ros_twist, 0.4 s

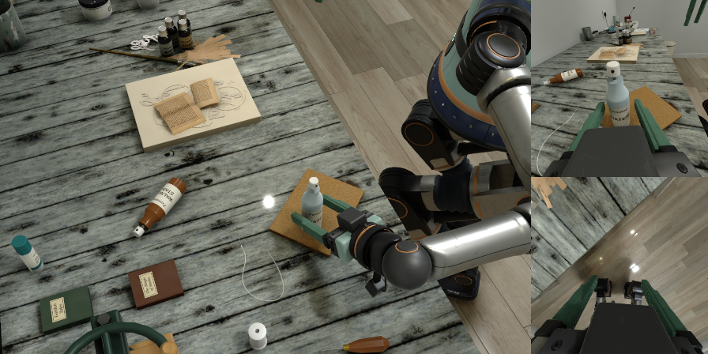R 446 29 870, 0 0 -100, 0 -100 0, 80. L 245 590 822, 79 -44 -44, -49 -87 -1, 54. Camera 59 1125 1633, 28 -55 -79, -90 -43 -2

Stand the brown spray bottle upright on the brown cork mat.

right_twist: {linear: {x: 0.000, y: 0.000, z: 0.000}, angular: {x: 0.00, y: 0.00, z: 0.00}}
right_gripper: {position: 0.080}
left_twist: {linear: {x: -0.030, y: 0.019, z: 0.026}, angular: {x: 0.00, y: 0.00, z: 0.00}}
left_gripper: {position: 0.062}
